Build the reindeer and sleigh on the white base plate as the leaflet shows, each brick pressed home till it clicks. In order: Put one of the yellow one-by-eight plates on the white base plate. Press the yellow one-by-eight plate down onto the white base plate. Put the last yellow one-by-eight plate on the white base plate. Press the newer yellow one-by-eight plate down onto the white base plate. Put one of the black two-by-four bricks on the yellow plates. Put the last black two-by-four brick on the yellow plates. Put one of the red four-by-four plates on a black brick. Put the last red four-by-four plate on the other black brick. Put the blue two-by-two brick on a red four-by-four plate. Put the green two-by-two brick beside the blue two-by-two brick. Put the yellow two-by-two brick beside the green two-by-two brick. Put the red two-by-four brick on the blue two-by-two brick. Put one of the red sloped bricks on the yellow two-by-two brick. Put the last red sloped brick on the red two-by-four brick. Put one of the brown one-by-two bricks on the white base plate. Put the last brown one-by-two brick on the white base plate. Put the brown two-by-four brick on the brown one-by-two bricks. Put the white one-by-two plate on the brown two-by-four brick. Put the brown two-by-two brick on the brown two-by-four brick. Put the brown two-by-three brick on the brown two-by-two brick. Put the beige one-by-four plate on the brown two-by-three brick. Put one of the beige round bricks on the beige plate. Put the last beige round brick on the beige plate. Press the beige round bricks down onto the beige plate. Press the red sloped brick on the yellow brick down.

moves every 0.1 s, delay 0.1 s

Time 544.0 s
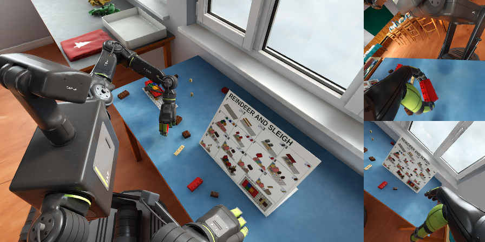C549 R514636282500600500578500563096t515488623i521606624m504606625r487607622l472604602e461623209 L477707417500600500513500599057t515490624i523418625m506418625r490459557l478459552e419635469

L496491516500488500500
L496495519500484500500
L496497520500483500500e478483497
L497497519500483499500
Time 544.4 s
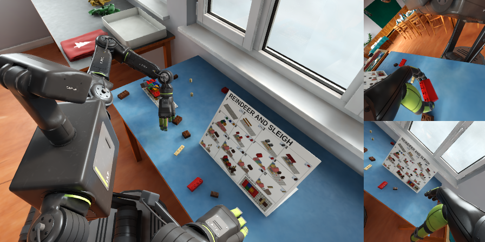C549 R514636282500600500578500563096t515488623i521606624m504606625r487607622l472604602e461623209 L475704423500600500497500600057t515490624i523418625m506418625r490458556l478458551e412628469

L497497518500483499500
L496498517500483500500
L497498516501483500500
L497499516501483500500
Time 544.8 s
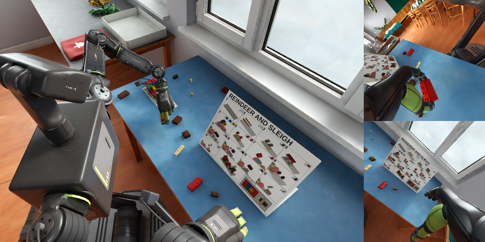C549 R514636282500600500578500563096t515488623i521606624m504606625r487607622l472604602e461623209 L474703432501600500471500596057t515490624i523418625m506418625r490458556l478458551e404621467

L497498516500482500500
L497498516500482499500
L497498515500483499500
L497498515500483500500
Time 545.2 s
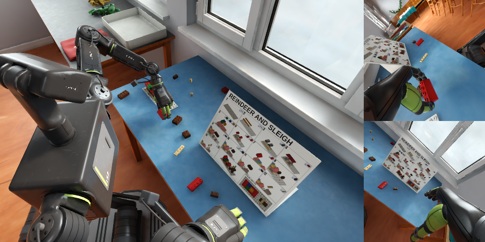C549 R514636282500600500578500563096t515488623i521606624m504606625r487607622l472604602e461623209 L472703439501600501446500584057t515490624i523418625m506418625r490458556l478458551e398616464

L497498515501483500500
L497499515501483500500
L497499515500483500500
L497498515500483500500
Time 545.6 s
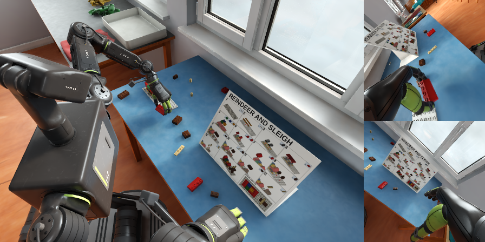C549 R514636282500600500578500563096t515488623i521606624m504606625r487607622l472604602e461623209 L471702446501600501427500568057t515490624i523418625m506418625r490458556l478458551e394611461

L498498515500483500500
L498498514501483500500
L498499514501483500500e494492494
L497498515500483500500e495493494
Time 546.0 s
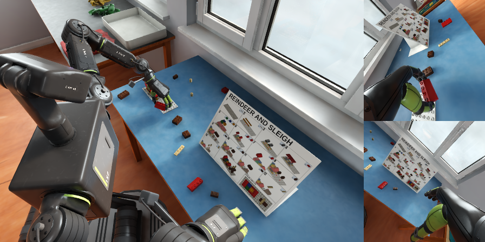C549 R514636282500600500578500563096t515488623i521606624m504606625r487607622l472604602e461623209 L469702453500600501411500546057t515490624i523418625m506418625r490458556l478458551e391607459

L497498515500482499500
L498498515501483500500
L498499515501483500500
L498498516500483500500
